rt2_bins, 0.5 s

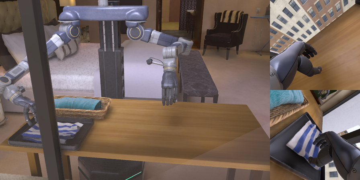R 618 -203 54, 27 25 -93, -6 97 24, 45, tips 15 17 124, 21 77 125, 4 77 125, -13 77 122, -28 79 109. L 471 403 133, 0 0 -100, -100 -1 0, 44, tips 15 -17 124, 21 -77 125, 4 -76 125, -12 -77 122, -27 -79 110. Base. Camera 1582 417 617, -92 -13 -36, -14 99 -1

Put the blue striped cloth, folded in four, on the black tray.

0 102 116 179 120 139 84 135 128 128 128 128 128 128 128 128 128 128 128 128 128 128 128 128 128 128 128 128 128 138 128 128 128 128 128 128 128 128 128 128 128 128 128 128 128 128 128 128
